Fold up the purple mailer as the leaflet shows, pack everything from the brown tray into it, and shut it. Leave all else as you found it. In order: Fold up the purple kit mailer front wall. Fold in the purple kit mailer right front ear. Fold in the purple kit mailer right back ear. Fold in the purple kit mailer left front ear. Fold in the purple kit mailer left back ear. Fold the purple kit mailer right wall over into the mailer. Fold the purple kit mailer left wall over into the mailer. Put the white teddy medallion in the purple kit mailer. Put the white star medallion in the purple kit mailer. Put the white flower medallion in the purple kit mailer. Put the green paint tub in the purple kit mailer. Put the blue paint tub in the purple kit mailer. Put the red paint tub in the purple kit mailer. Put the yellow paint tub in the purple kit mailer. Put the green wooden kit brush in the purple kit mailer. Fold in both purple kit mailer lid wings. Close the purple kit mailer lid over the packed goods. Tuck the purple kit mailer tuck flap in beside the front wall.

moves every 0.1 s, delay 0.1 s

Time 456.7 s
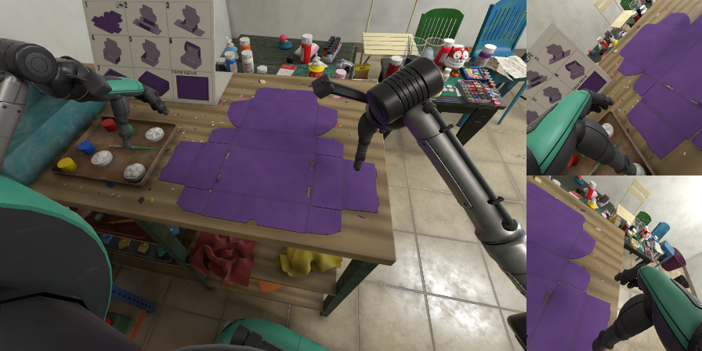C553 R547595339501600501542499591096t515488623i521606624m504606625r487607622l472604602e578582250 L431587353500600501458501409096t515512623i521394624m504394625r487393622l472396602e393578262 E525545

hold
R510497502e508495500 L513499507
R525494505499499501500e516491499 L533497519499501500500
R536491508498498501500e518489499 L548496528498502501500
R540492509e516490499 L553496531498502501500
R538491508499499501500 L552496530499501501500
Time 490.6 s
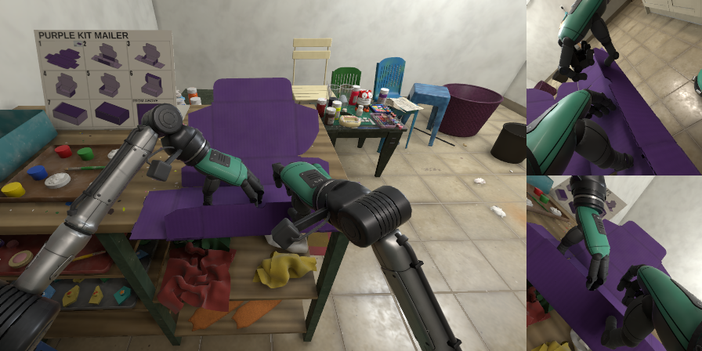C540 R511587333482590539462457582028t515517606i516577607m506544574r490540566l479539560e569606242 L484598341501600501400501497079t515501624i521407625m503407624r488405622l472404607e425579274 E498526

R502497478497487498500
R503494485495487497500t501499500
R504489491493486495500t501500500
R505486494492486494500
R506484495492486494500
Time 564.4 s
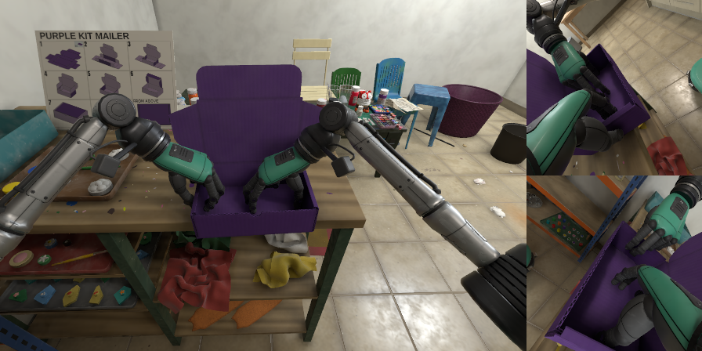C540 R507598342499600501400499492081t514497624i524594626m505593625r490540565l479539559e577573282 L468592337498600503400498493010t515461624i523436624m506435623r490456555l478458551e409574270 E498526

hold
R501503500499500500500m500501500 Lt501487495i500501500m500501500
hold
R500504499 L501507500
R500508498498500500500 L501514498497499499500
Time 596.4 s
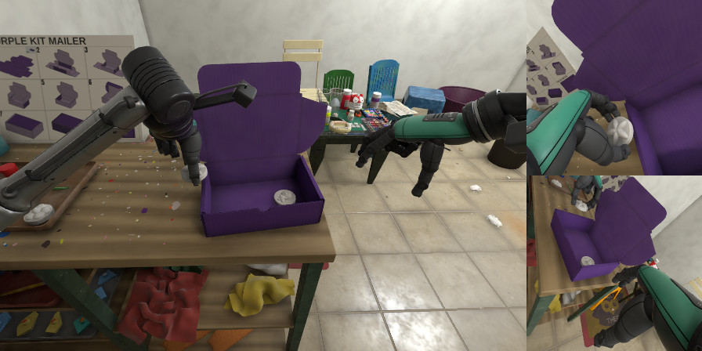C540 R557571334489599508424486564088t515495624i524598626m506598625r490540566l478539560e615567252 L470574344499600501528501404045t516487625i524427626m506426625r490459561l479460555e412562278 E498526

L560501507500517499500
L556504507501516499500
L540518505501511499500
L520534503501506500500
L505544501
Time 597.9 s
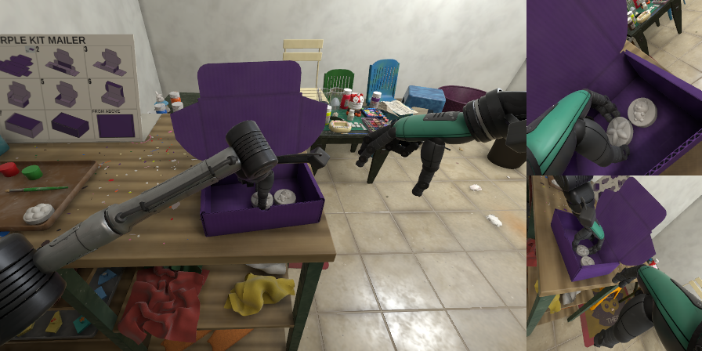C540 R557570334489599508424486564088t515495624i524598626m506598625r490540566l478539560e615567252 L500597347500600501499501400045t515487624i524427626m506426625r490459561l479460555e427569281 E498526

Lt500501500m500498500
Lt500502500i500498500m500498500
Lt500502500i500497500m500497500
Lt500504500i500495500m500495500
Lt500506500i500490500m500491500r500500502l500500502
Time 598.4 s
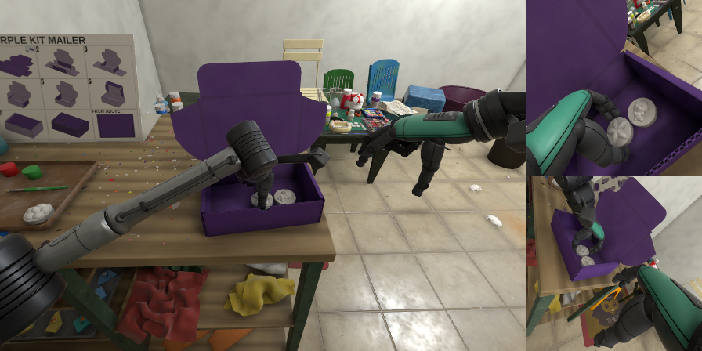C540 R557570334489599508424486564088t515495624i524598626m506598625r490540566l478539560e615567252 L500597347500600501499501400050t515489624i524424626m506424625r490459561l479460555e427569281 E498526

Lt500503500i500492500l500501503
Lt501500500r500500502
L499498500t500499500r500500502l500501502
L499482500t500499500r500500502l500500502
L500461500r500500502
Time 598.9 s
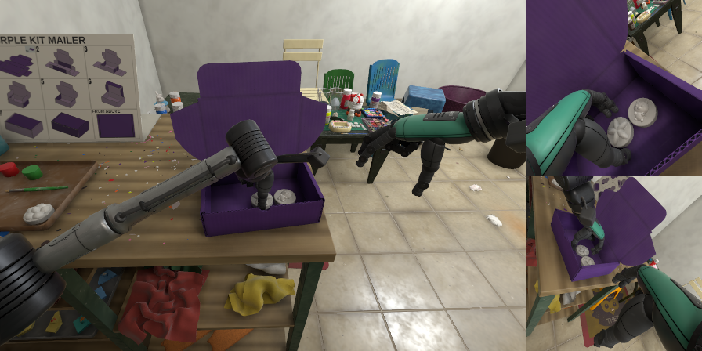C540 R557570334489599508424486564088t515495624i524598626m506598625r490540566l478539560e615567252 L500597347500600501499501400062t515492624i524415626m506415625r490459564l478461558e427569281 E498526

L500449499
L496450499r500501501l501500501
L480463498500497500500r500501501e489484503
L460480496499495500500e473492494
L444494495499493500500e460501485
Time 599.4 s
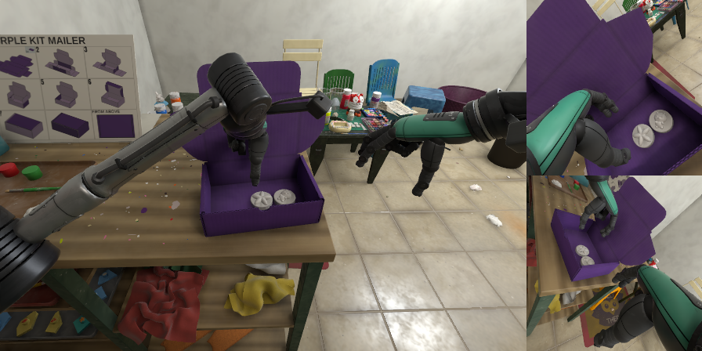C540 R557570334489599508424486564088t515495624i524598626m506598625r490540566l478539560e615567252 L495575347500600502501502400062t515492624i524415626m506415625r490460566l479461560e427561284 E498526

L438500493500492500500e456504480
L436502493500492500500
L436502493500492500500
L435502493499492500500
L435502493499491500500
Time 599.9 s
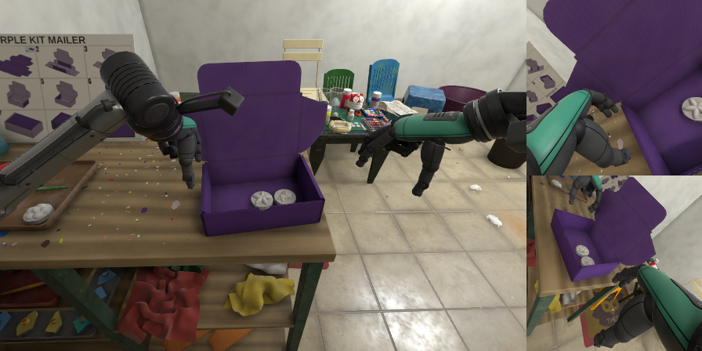C540 R557570334489599508424486564088t515495624i524598626m506598625r490540566l478539560e615567252 L466575344500600502514502401062t515492624i524415626m506415625r490460566l479461560e405562273 E498526

L435502494499491501500e464493467
L436502494500492501500e466490465
L436501493500492500500e468488464
L436502492500492500500e472487464
L436502493500491500500e476485464
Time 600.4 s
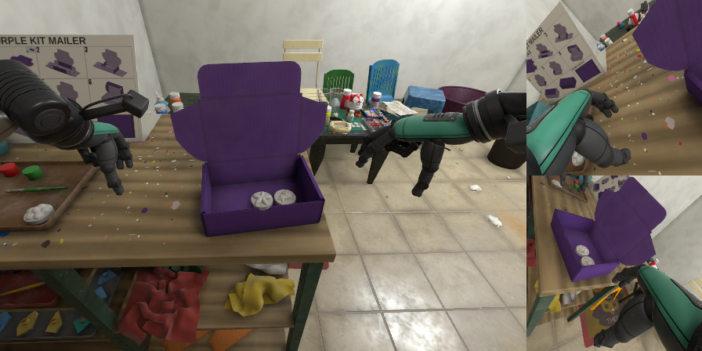C540 R557570334489599508424486564088t515495624i524598626m506598625r490540566l478539560e615567252 L429576340500600501530501405062t515492624i524415626m506415625r490460566l479461560e387559256 E498526

L436503494500492500500e479483465
L437508493500492500500e482482466
L438515493499492500500e485482468
L439519494500492501500
L441521494500492501500
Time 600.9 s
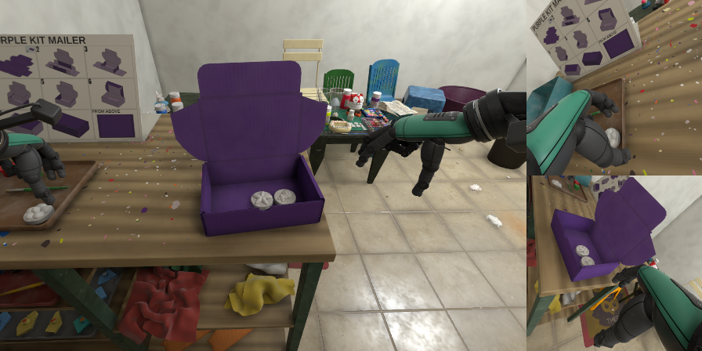C540 R557570334489599508424486564088t515495624i524598626m506598625r490540566l478539560e615567252 L396581336500600501543501410062t515492624i524415626m506415625r490460566l479461560e376550237 E498526

L459514495500494500500
hold
L498500500
hold
hold
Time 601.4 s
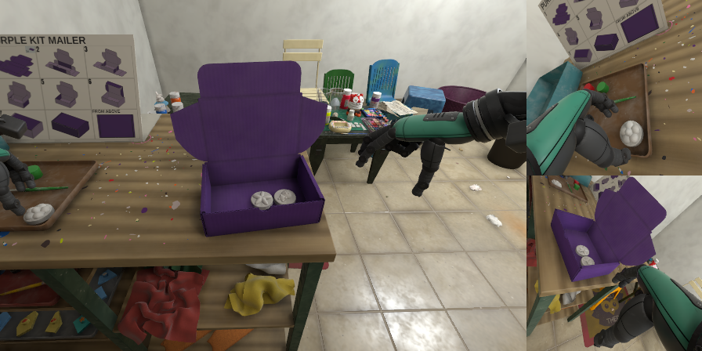C540 R557570334489599508424486564088t515495624i524598626m506598625r490540566l478539560e615567252 L383586335500600501549501413062t515492624i524415626m506415625r490460566l479461560e374545230 E498526

hold
L500503500t500496500i500504500m500505500
L500506501t500490500i500509500m500510500
L500508501t500488500i500511500m500512500
L500507501t500489500i500512500m500512500
L500507501t500490500i500513500m500512500
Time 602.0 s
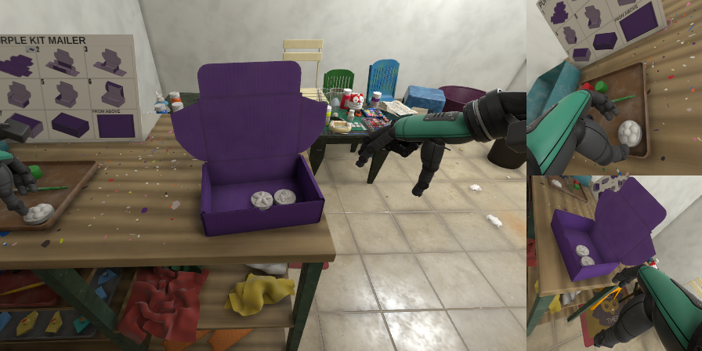C540 R557570334489599508424486564088t515495624i524598626m506598625r490540566l478539560e615567252 L383588335500600501549501413045t515484625i524423626m506424625r490460566l479461560e374546231 E498526

L500507501t500490500i500506500m500505500
Lt500497500i500506500m500505500
Lt500496500
Lt500497499i500504499m500503499
L500500500t501489497i499506498m500506498r500499498l500500498
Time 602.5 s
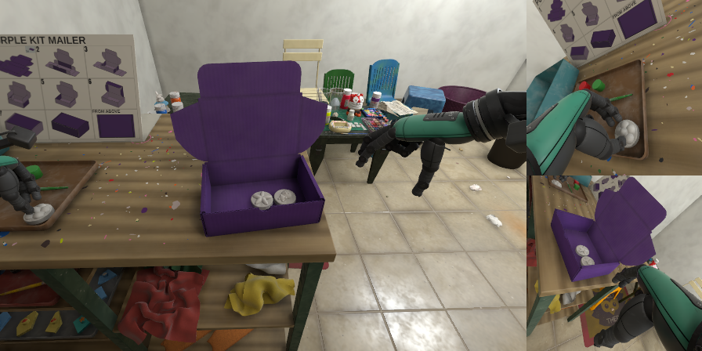C540 R557570334489599508424486564088t515495624i524598626m506598625r490540566l478539560e615567252 L383591336500600501549501413023t515473625i524435626m506435626r490460566l479461560e374547231 E498526

Lt500498500i500501500m500501500r500499500l500500499
L500501500t500495499i499502500m500503500r500500499l500500499
L500503500t499504501i500497501m500497501r500500501l500500501
L500504500
L500504500r500500501
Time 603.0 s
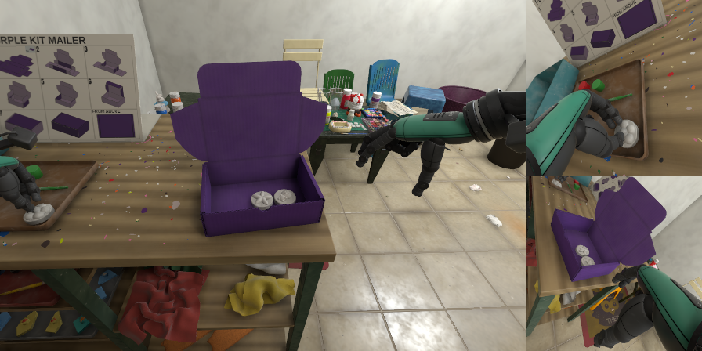C540 R557570334489599508424486564088t515495624i524598626m506598625r490540566l478539560e615567252 L383591336500600501549501413012t515466623i523439625m506439625r490460565l479461559e374547231 E498526

L500504500
L500504500
L501504500
L501504499
L500500500
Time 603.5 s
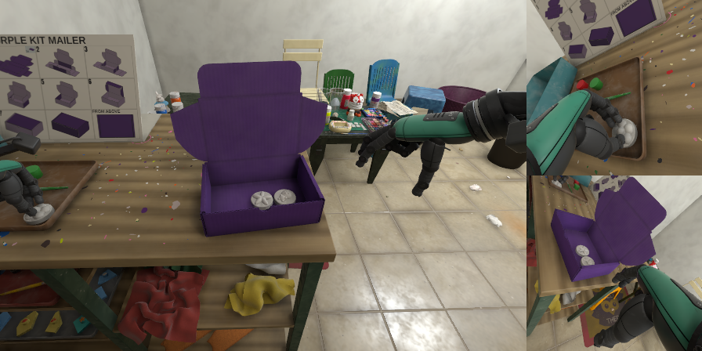C540 R557570334489599508424486564088t515495624i524598626m506598625r490540566l478539560e615567252 L383593336500600501549501413018t515470624i523437626m506436625r490460566l478461559e374547231 E498526

Lt501500501
hold
hold
L500500499
hold
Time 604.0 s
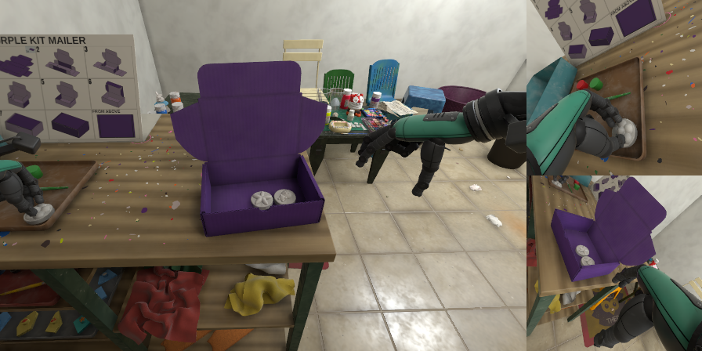C540 R557570334489599508424486564088t515495624i524598626m506598625r490540566l478539560e615567252 L383593336500600501549501413018t515470625i523437626m506436625r490460566l478461559e374548231 E498526

hold
L500500501
L500501504
L500501507
L500501510
L500501512
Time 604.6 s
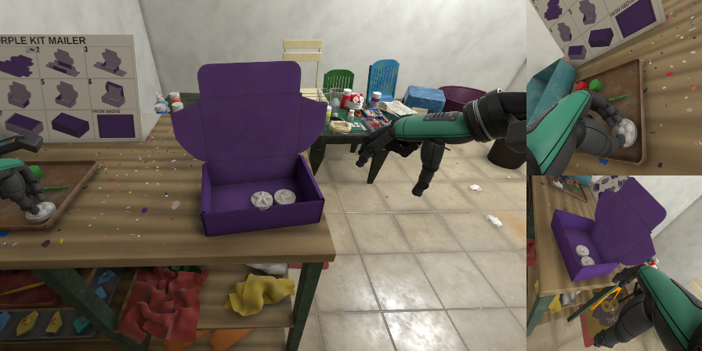C540 R557570334489599509424486564088t515495624i524598626m506598625r490540566l478539560e615567252 L383593338500600501549501413018t515470625i523437626m506436625r490460566l478461559e375549232 E498526

L500501512t501500499
L500501509
L500501505
hold
hold
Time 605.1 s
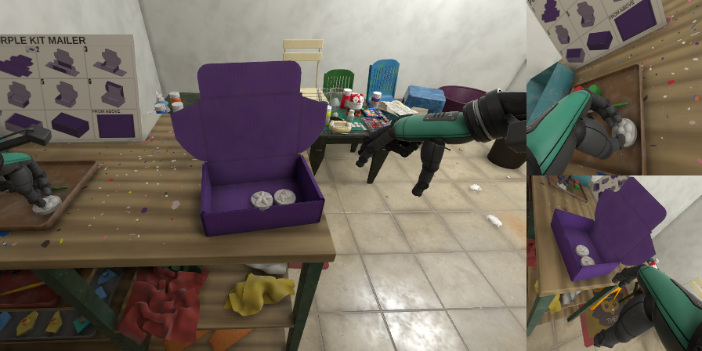C540 R557570334489599508424486564088t515495624i524598626m506598625r490540566l478539560e615567252 L383593342500600501549501413019t515470624i523437626m506436625r490460566l478461559e377553237 E498526

L500499499501501500500t500501500i500499500m500499500
L500492499501506500500t500508500i500493500m500494500
L500484500500511500500t500515500i500488500m500488500
L500483500500517500500t500517501i500484500m500484500
L500489500500521500500t500516501i500484500m500484500
